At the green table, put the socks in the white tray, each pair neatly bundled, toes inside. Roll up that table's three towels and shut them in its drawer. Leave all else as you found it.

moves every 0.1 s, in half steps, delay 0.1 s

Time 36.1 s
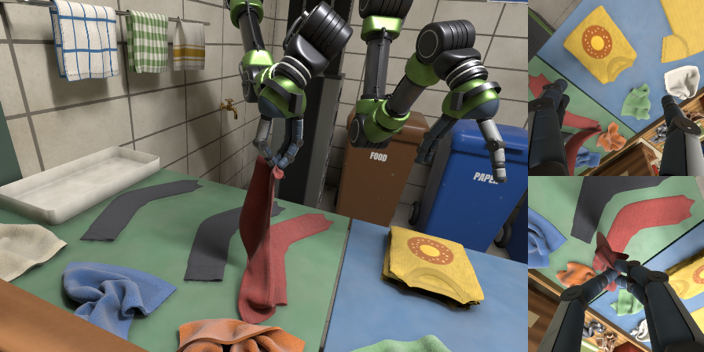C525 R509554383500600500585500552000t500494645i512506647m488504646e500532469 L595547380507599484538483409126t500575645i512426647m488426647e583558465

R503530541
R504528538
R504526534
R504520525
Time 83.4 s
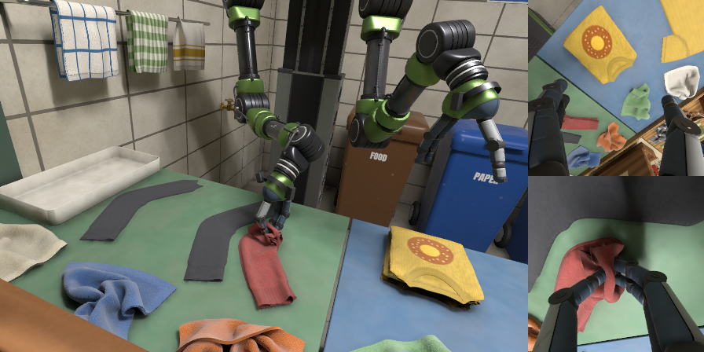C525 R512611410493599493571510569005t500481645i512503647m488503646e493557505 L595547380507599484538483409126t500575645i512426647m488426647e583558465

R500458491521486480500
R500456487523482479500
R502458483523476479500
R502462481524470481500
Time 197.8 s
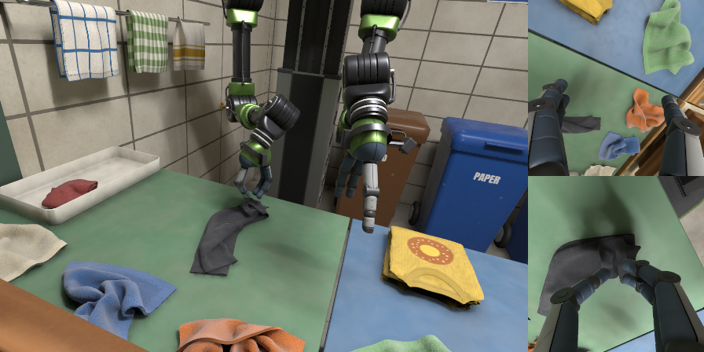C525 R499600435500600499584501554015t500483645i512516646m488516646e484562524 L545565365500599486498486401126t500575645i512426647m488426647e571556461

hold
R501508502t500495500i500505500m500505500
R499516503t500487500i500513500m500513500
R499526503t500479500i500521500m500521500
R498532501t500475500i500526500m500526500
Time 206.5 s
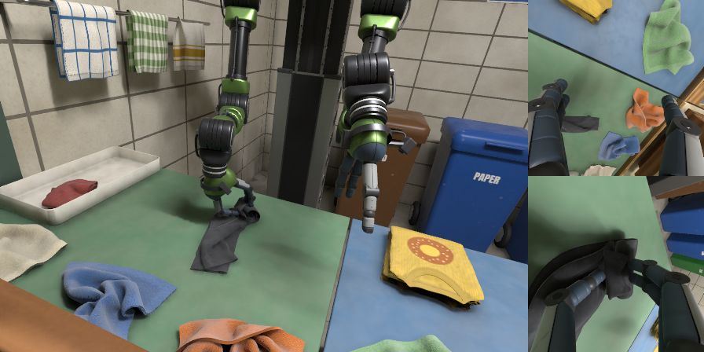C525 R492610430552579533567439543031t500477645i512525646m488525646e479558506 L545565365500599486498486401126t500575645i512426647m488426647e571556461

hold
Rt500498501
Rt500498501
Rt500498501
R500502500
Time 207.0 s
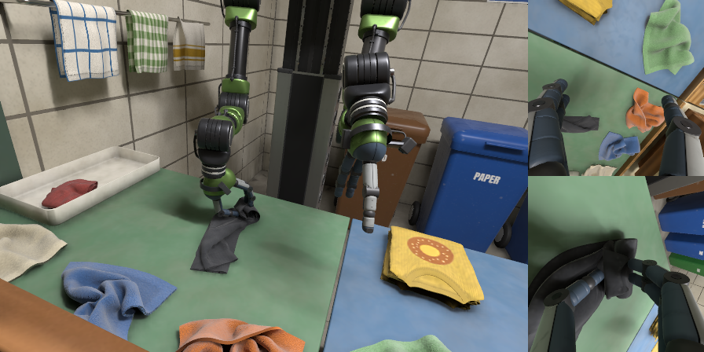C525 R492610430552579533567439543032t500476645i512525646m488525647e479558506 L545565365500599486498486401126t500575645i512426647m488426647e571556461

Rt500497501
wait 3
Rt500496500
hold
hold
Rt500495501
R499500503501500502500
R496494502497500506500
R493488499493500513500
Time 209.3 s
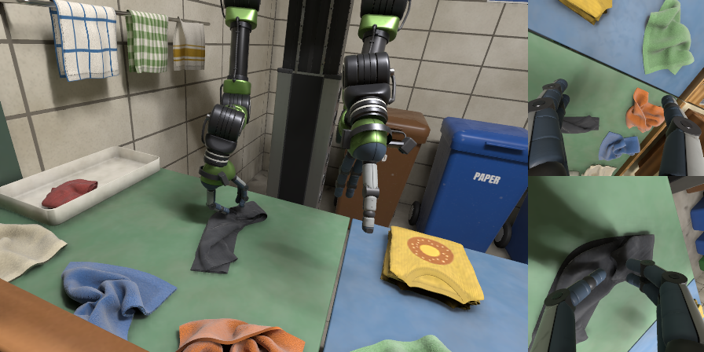C525 R486606426534591522577459549032t500475645i512524647m488524647e480559508 L545565365500599486498486401126t500575645i512426647m488426647e571556461

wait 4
R495498498497500504500
R489500497497500506500
R482502491492500511500
R478506489489500514500
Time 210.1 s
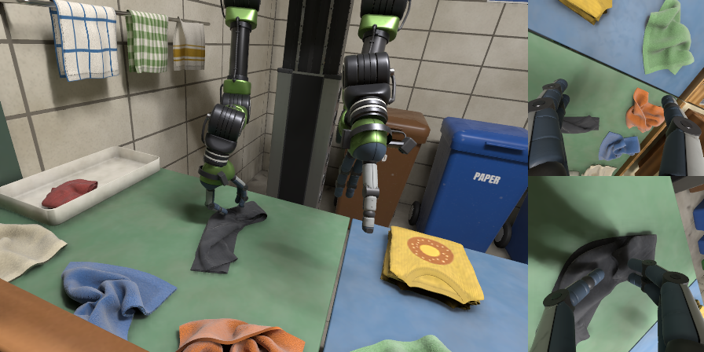C525 R485606425532593520578462550033t500475645i512525647m488524647e480559509 L545565365500599486498486401126t500575645i512426647m488426647e571556461

R477508485486500521500
R477512487485500523500
R481512490485500523500
R487512493486500521500
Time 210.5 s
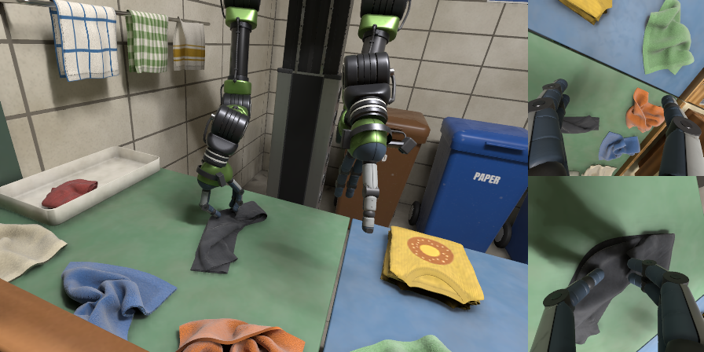C525 R481608423521597513582476552033t500475645i512525647m488524647e481559511 L545565365500599486498486401126t500575645i512426647m488426647e571556461

R492508497
R496504500495500507500
hold
hold
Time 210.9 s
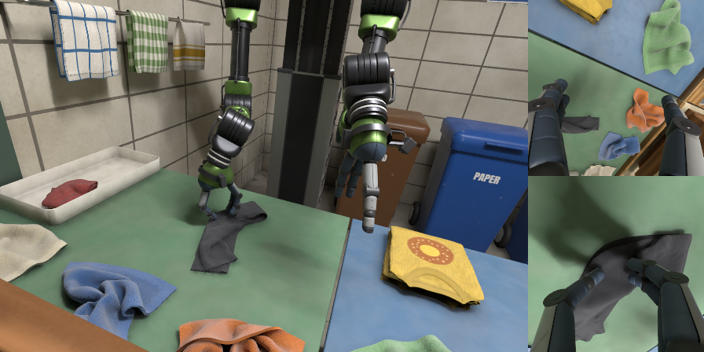C525 R479610422515598509583483553033t500475645i512525647m488524647e481560512 L545565365500599486498486401126t500575645i512426647m488426647e571556461

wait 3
R501498502
hold
hold
R505490504499500503500
R509482509497500504500
R522470516494500510500
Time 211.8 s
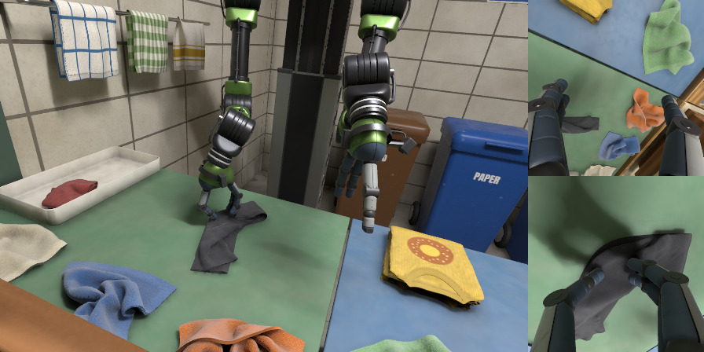C525 R480608422514599509583484553033t500475645i512525647m488524647e481560513 L545565365500599486498486401126t500575645i512426647m488426647e571556461

R533462526491500514500
R545466531490500516500
R552474536489500517500
R556484539489500517500
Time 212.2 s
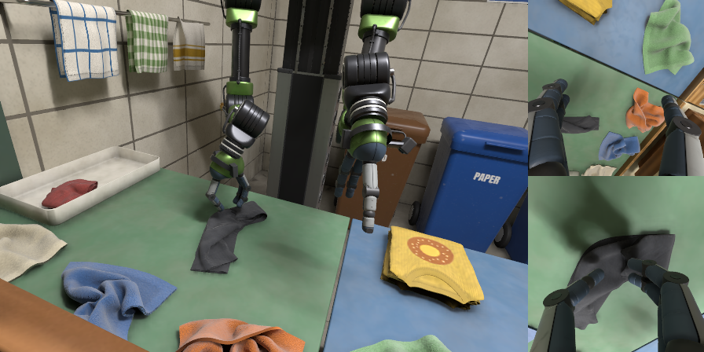C525 R486603426505600504584493553033t500475645i512525647m488524647e483561518 L545565365500599486498486401126t500575645i512426647m488426647e571556461

R560490541489500517500
R562492542489500517500
R562494542489500517500
R552496536491500514500
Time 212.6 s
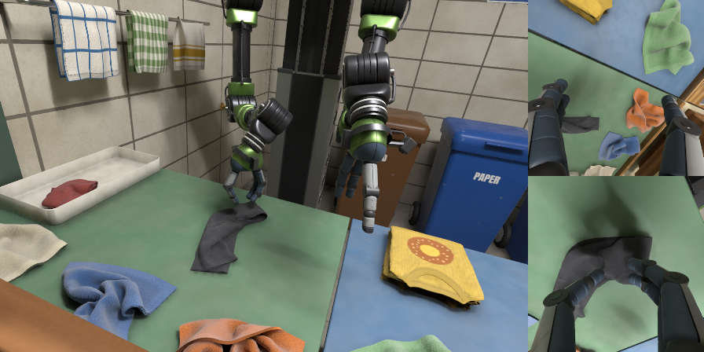C525 R496602432495600497584506553033t500475645i512525647m488524647e484562524 L545565365500599486498486401126t500575645i512426647m488426647e571556461

R539498527494500510500
R522500516
R511500508
hold
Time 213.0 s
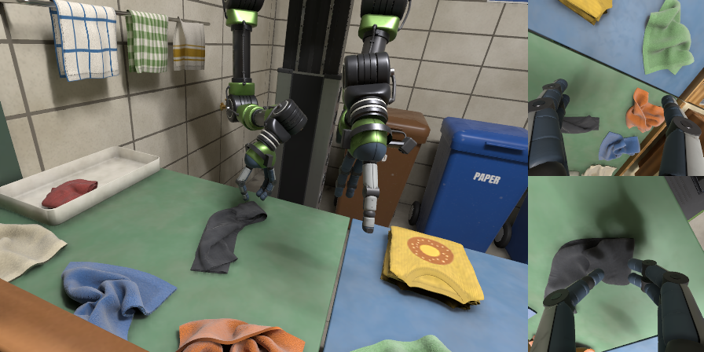C525 R501602435491599494584511553033t500475645i512525647m488524647e484562525 L545565365500599486498486401126t500575645i512426647m488426647e571556461

hold
hold
R504506503t500495500i500504500m500505500
R506514503
R509526504i500504500
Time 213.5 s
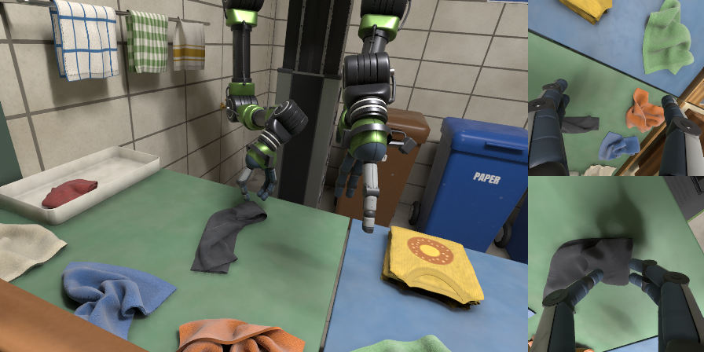C525 R501603436491599494584511553039t500471646i512527647m488527647e484562525 L545565365500599486498486401126t500575645i512426647m488426647e571556461

R509534504
R507540505
R505542504
R502538504
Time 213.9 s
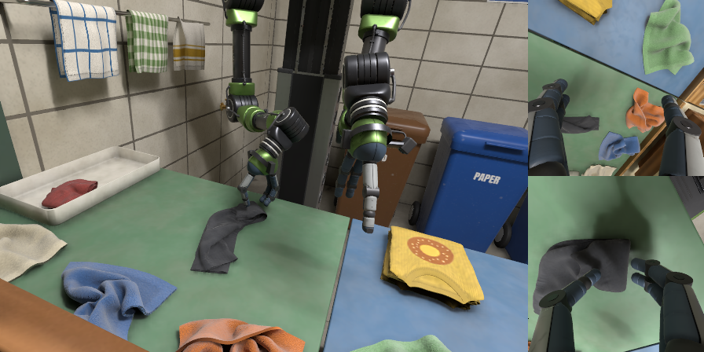C525 R502609436491599494584511553042t500470646i512529647m488529647e484562526 L545565365500599486498486401126t500575645i512426647m488426647e571556461

R499530503
R499518503
hold
hold
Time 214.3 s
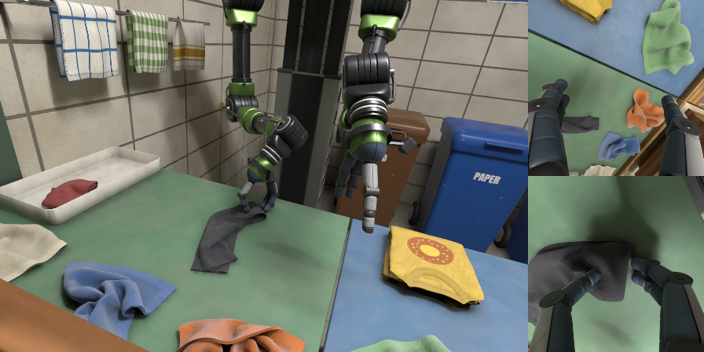C525 R503613436491599494584511553042t500470645i512529647m488529647e484562526 L545565365500599486498486401126t500575645i512426647m488426647e571556461

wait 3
R498500501t500504500i500495500m500495500
R496500500t500505500
R495500498t500505500i500494500m500495500
R495500498t500505500i500494500m500495500
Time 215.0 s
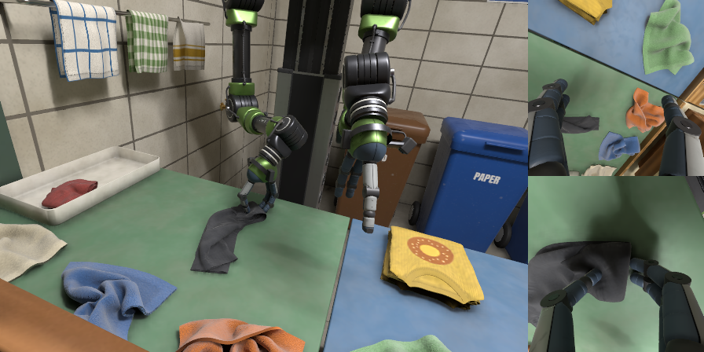C525 R502613436491599494584511553035t500473645i512525647m488525647e484562526 L545565365500599486498486401126t500575645i512426647m488426647e571556461

Rt500505500i500494500m500495500
R496502500t500505500i500494500m500495500
R495502498t500505500i500494500m500495500
R495502498t500505500i500494500m500495500
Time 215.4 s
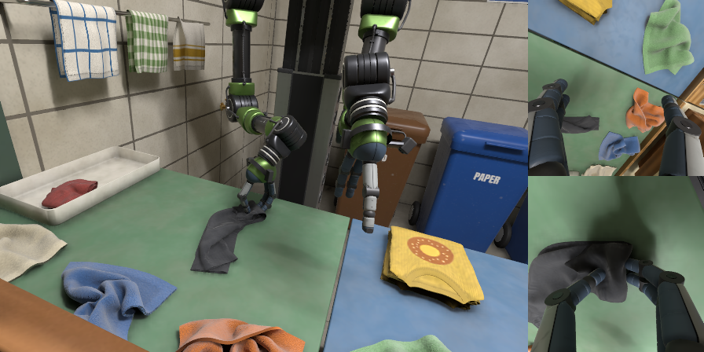C525 R501613435491599494584511553025t500478645i512519647m488520647e484562526 L545565365500599486498486401126t500575645i512426647m488426647e571556461

R495502498t500505500i500494500m500495500
R496502500t500505500i500494500m500495500
R496502500t500505500i500494500m500494500
R496502500t500505500i500494500m500494500
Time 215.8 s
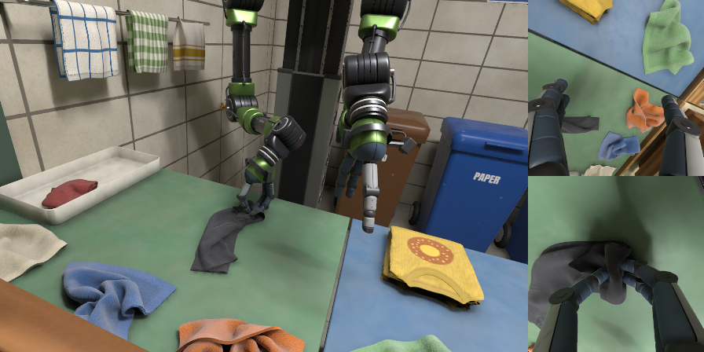C525 R501613435491599494584511553015t500482646i512513647m488515647e484562526 L545565365500599486498486401126t500575645i512426647m488426647e571556461

R495502498t500506500i500493500m500494500
Rt500500499i500493499m500494499
R496504500i500492499m500493500
Ri500492498m500493499
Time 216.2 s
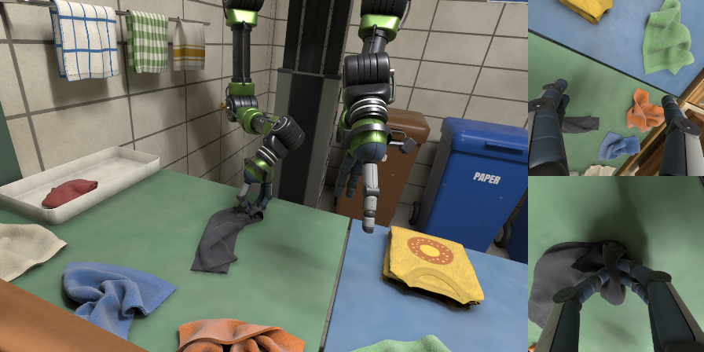C525 R500613434491599494584511553008t500484646i512508648m488510647e484562526 L545565365500599486498486401126t500575645i512426647m488426647e571556461

Ri500493499m500493499
Rt500499500m500493499
R498502501t500504499i500495498m500496498
Rt500509498i500492496m500493497
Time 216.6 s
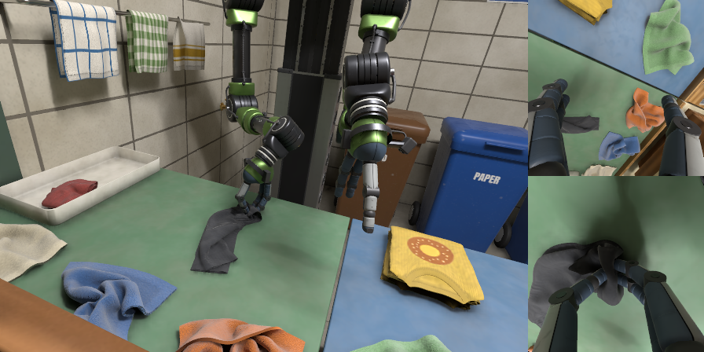C525 R500613434491599494584511553005t500481645i512503647m488504647e484562526 L545565365500599486498486401126t500575645i512426647m488426647e571556461

Rt500513496i500490495m500491495
Rt500512496
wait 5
R501500502501500497500
R498494501503500494500
R497484499509500486500
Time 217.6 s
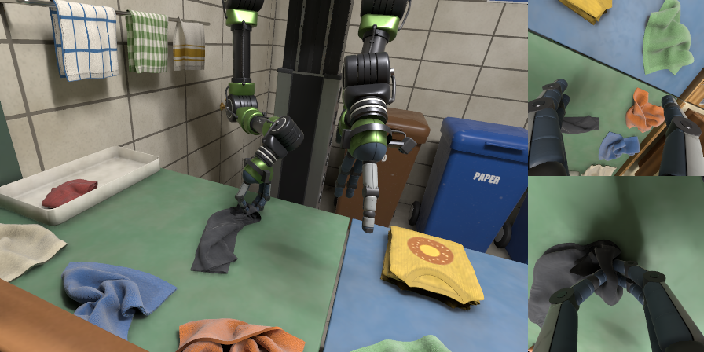C525 R500613434492600495584510553004t500483645i512503647m488504646e484562526 L545565365500599486498486401126t500575645i512426647m488426647e571556461

R495476498515500477500
R491470496520500469500
R485468492524500463500
R478472489525500460500
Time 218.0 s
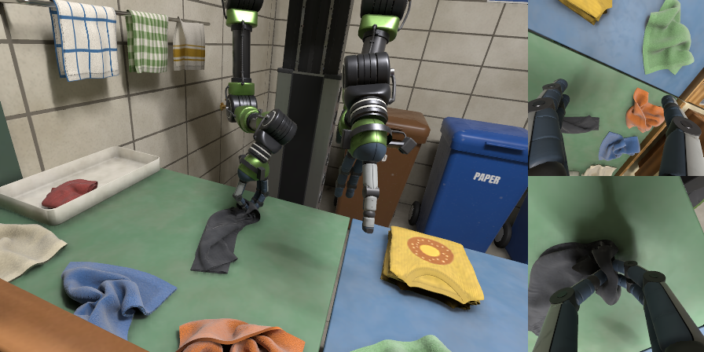C525 R499609434507600505584492553003t500483645i512502647m488504647e484562522 L545565365500599486498486401126t500575645i512426647m488426647e571556461

R474476484525500458500
R471482483525500458500
R470488482525500458500
R468494483526500459500
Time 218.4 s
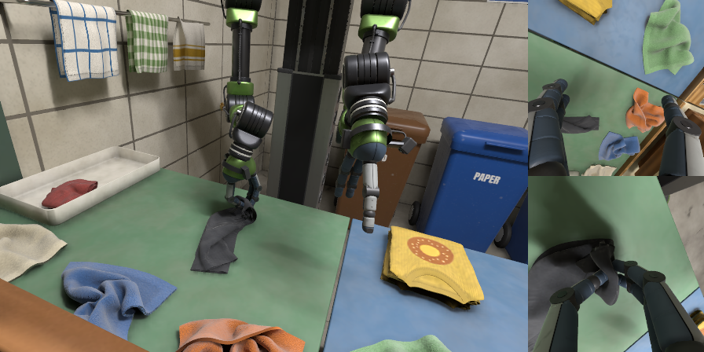C525 R495606431530594519579465550003t500483645i512502647m488504647e482560515 L545565365500599486498486401126t500575645i512426647m488426647e571556461

R468498483526500459500
R468506483526500459500
R468510483525500458500
R472516485523500461500
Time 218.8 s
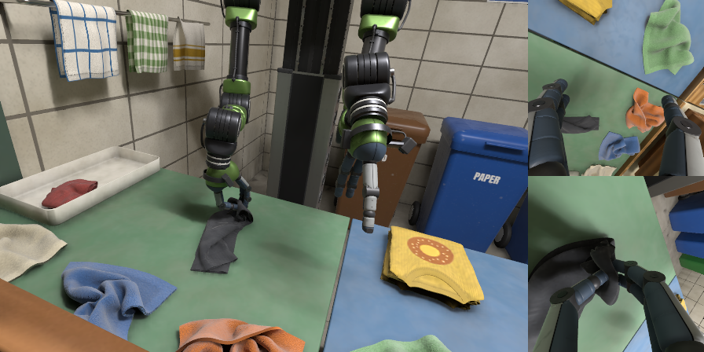C525 R490606428550581532568441543003t500484645i512503647m488504647e479557504 L545565365500599486498486401126t500575645i512426647m488426647e571556461

R476518488519500468500
R485518492513500477500
R490514494508500485500
R495508498
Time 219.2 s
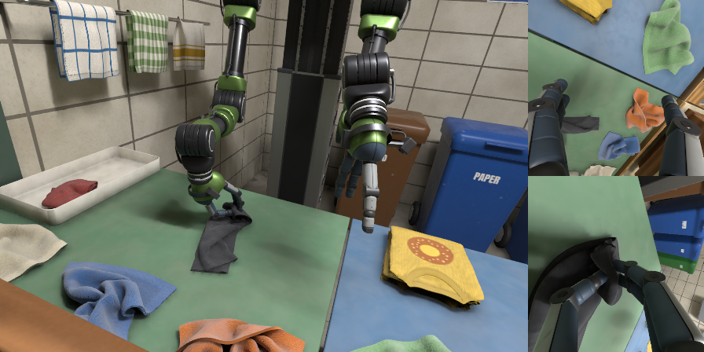C525 R488609426562569539558427537002t500484645i512503647m488504647e475554497 L545565365500599486498486401126t500575645i512426647m488426647e571556461

hold
hold
hold
hold
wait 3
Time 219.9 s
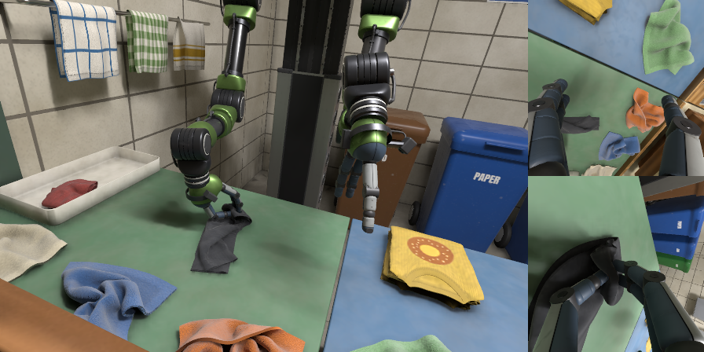C525 R487609426562567539557426536003t500484645i512503647m488504647e475554496 L545565365500599486498486401126t500575645i512426647m488426647e571556461

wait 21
Rt500509497m500492496
Rt500506498i500497497m500497498
Rt500501500i500508499m500507499
Rt500497501i500515500m500513500
Rt500495501i500515500m500514500
Ri500512500m500511500
Rt500496501i500505500m500505500
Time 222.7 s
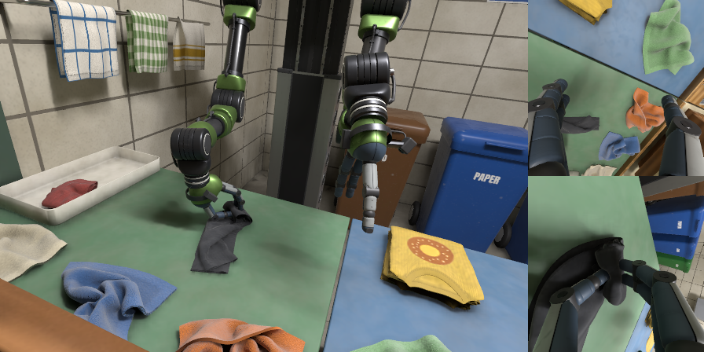C525 R487609426562567539557426536018t500482645i512516647m488517646e475554497 L545565365500599486498486401126t500575645i512426647m488426647e571556461

Rm500501500
hold
R497498499i500499500
R495496498499500503500
R487490493497500506500t500497500
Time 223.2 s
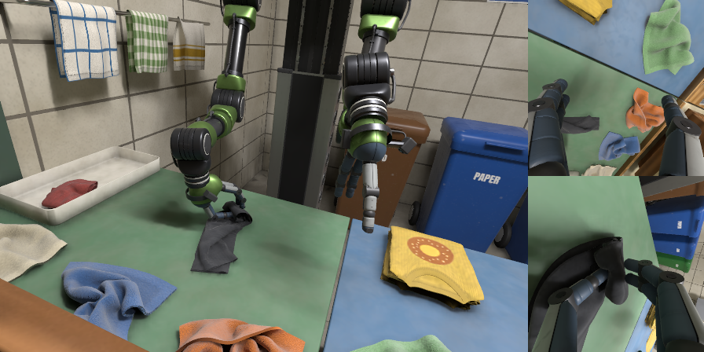C525 R487609426562568539557426536022t500480645i512519647m488520646e475554496 L545565365500599486498486401126t500575645i512426647m488426647e571556461

R482482491493500513500
R484472490486500521500
R488464495481500528500t500499500
R495462498477500534500t500503499i500498499m500498499
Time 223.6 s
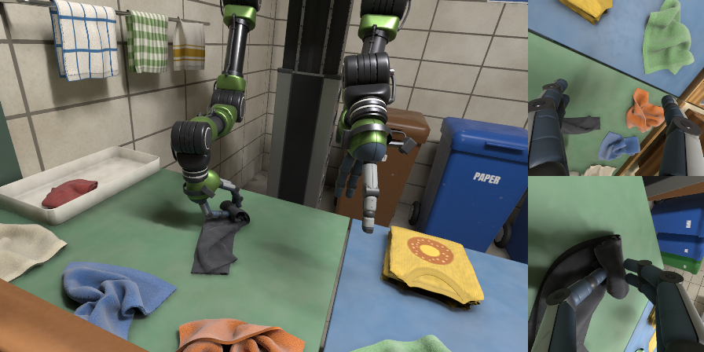C525 R484606424555576535564435541024t500478645i512519647m488519646e475555498 L545565365500599486498486401126t500575645i512426647m488426647e571556461

R499462503475500540500t500508498i500495499m500495499
R503468505474500541500t500511497i500492498m500492498
R507474505474500541500t500500501i500500501m500500501
R514480511475500540500t500496502i500504501m500503501
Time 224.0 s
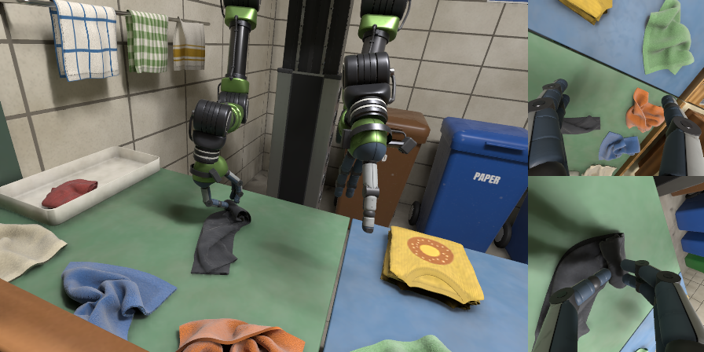C525 R484601424537590523576457548011t500486644i512514645m488514645e479558505 L545565365500599486498486401126t500575645i512426647m488426647e571556461

R520482512475500540500t500494502
R525484518475500540500
R530488523476500537500
R533490524477500534500m500501500
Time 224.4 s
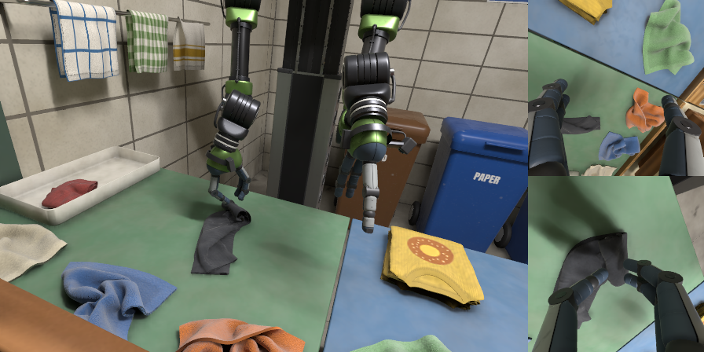C525 R487599426516598510583481553021t500480646i512519647m488518646e483560514 L545565365500599486498486401126t500575645i512426647m488426647e571556461

R532492522480500531500
R524496517485500523500
R518498513490500516500
hold
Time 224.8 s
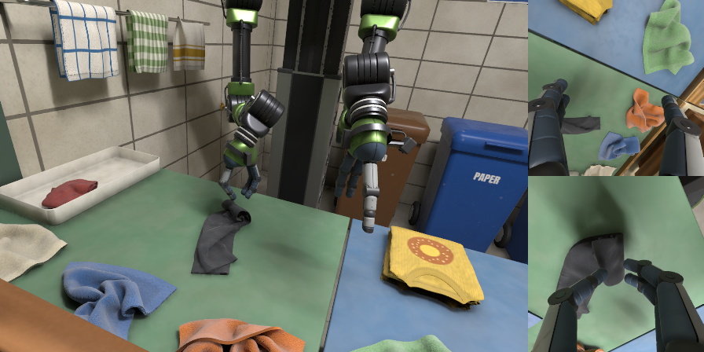C525 R491598429501600501584499554022t500480646i512519647m488519646e484561519 L545565365500599486498486401126t500575645i512426647m488426647e571556461

hold
hold
hold
R499504503497500504500t500496500i500504500m500504500
R499512503495500507500t500491500i500509500m500509500
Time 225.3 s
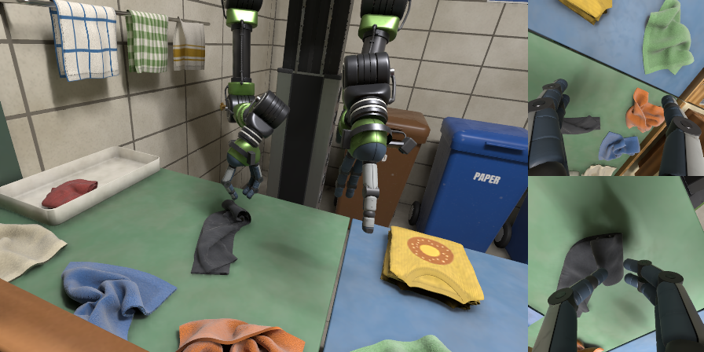C525 R492598429499600500585501553023t500479646i512519647m488519646e484561520 L545565365500599486498486401126t500575645i512426647m488426647e571556461

R501524502492500511500
R501532502489500514500
R501540502491500514500
R501544502492500511500
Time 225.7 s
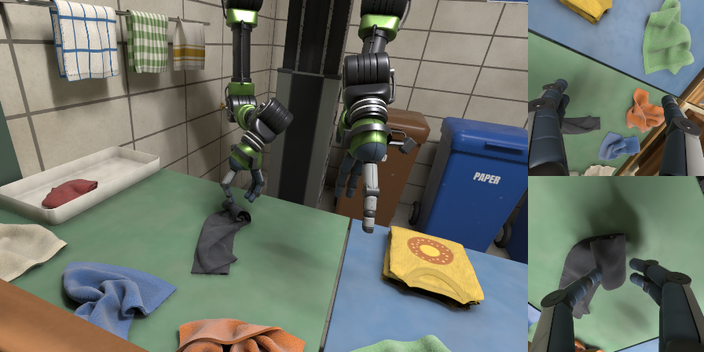C525 R491603429492600495584509553039t500471646i512527647m488527646e484562522 L545565365500599486498486401126t500575645i512426647m488426647e571556461

R499548503
R499548503
R499540503
R499530503
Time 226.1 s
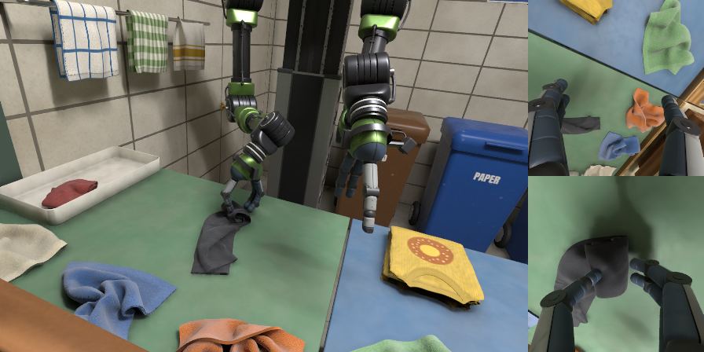C525 R491610429490599493584512553040t500471646i512528647m488528646e484562524 L545565365500599486498486401126t500575645i512426647m488426647e571556461

R499518503
hold
hold
R501502502
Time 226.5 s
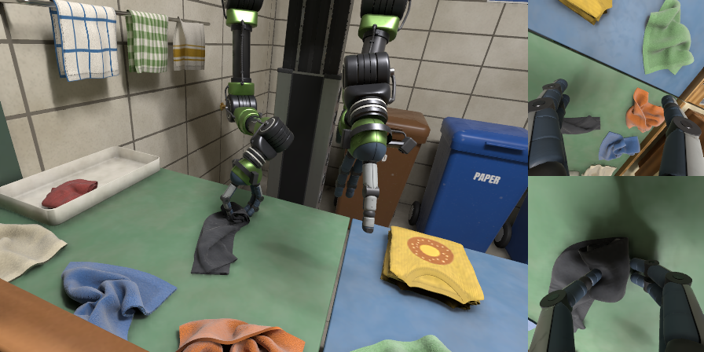C525 R491612429489599493584513553040t500471645i512528647m488528646e484562524 L545565365500599486498486401126t500575645i512426647m488426647e571556461

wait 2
R498502501t500505500i500495500m500495500
hold
R497502499i500495500
Rt500505500i500495500m500495500
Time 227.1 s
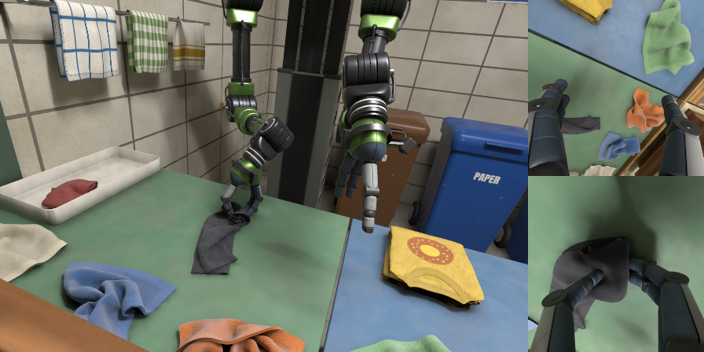C525 R491612429489599493584513553032t500474645i512523647m488524646e484562524 L545565365500599486498486401126t500575645i512426647m488426647e571556461

R496502500i500495500m500495500
Rt500504500i500495500m500495500
R496502500t500504500i500495500m500495500
R496504500t500504500i500495500m500495500
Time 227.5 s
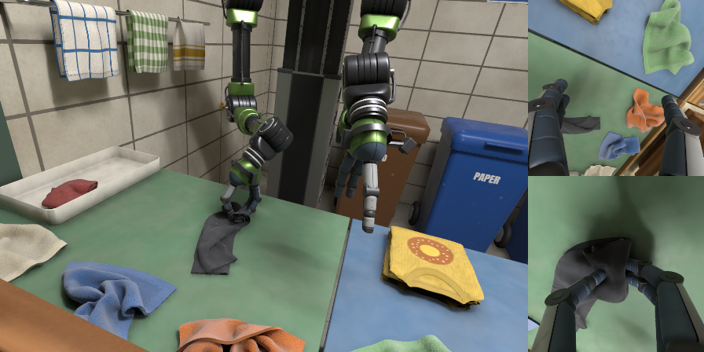C525 R490612428489599493584513553023t500478645i512518647m488518647e484562523 L545565365500599486498486401126t500575645i512426647m488426647e571556461

Rt500504500i500495500m500495500
R496504502t500504500i500494500m500495500
R496504502t500499500i500494500m500495500
R496504500t500499500i500494500m500495500
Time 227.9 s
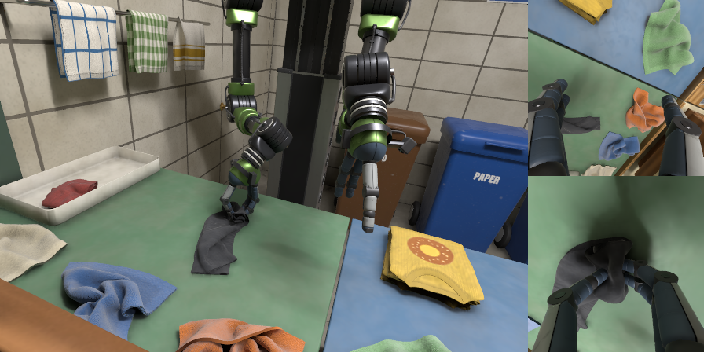C525 R490612428489599493584513553016t500480645i512513647m488514647e484562523 L545565365500599486498486401126t500575645i512426647m488426647e571556461

R496504500i500494499m500494499
R496504500i500494499m500494499
R496504500i500494500m500494500
Ri500494500m500495500
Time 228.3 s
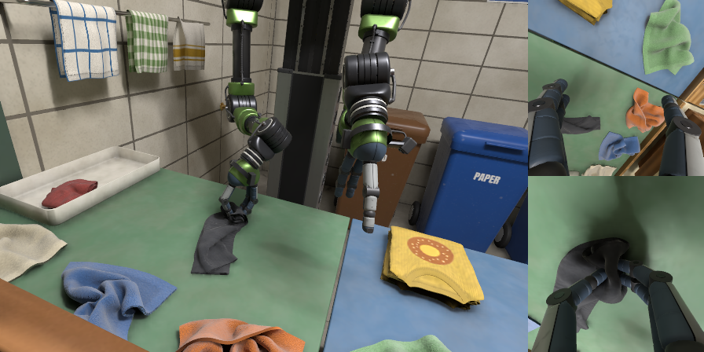C525 R490612427489599493584513553012t500479645i512508647m488509647e484562523 L545565365500599486498486401126t500575645i512426647m488426647e571556461

Ri500494500m500495500
Rt500499500i500493499m500493499
Rm500493499
Rt500503500i500496498m500497499
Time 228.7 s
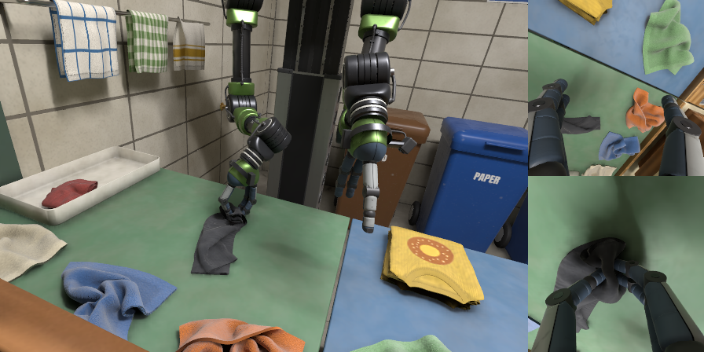C525 R489612427489599493584513553010t500477645i512503648m488504647e484562523 L545565365500599486498486401126t500575645i512426647m488426647e571556461

Rt500508498i500494496m500495497
Rt500512496i500491495m500493495
Rm500492496
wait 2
R497500504
R497496504502498499500
R496486502504498495500
R494472501505496493500
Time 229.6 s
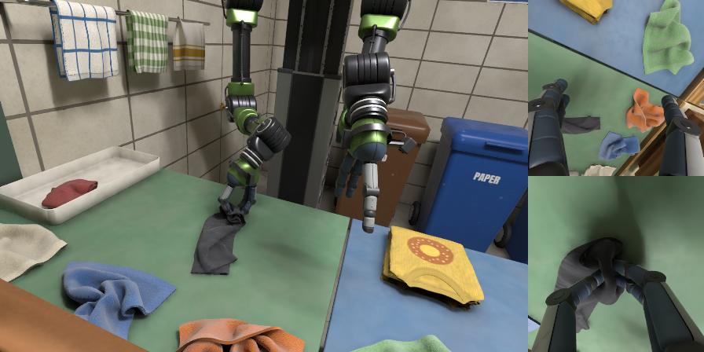C525 R489612427490599493584512553005t500480644i512502646m488503646e484562523 L545565365500599486498486401126t500575645i512426647m488426647e571556461

R491454496508494489500
R489436492509492486500
R489426488509490486500
R490418485508488489500
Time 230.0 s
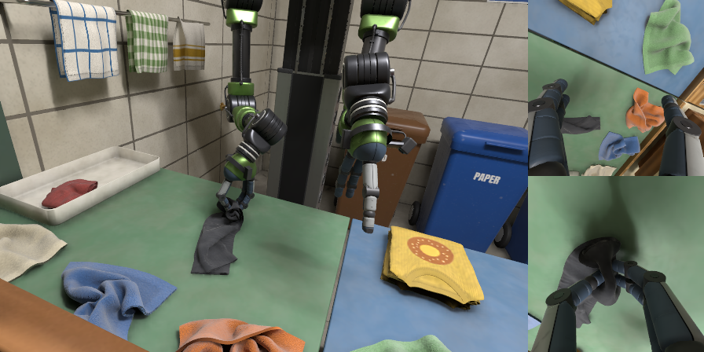C525 R488605427496600497582505556005t500480644i512502646m488503646e483561521 L545565365500599486498486401126t500575645i512426647m488426647e571556461

R491418478505488493500
R492420471503488496500
R491422462500488500500
R491424457500488500500
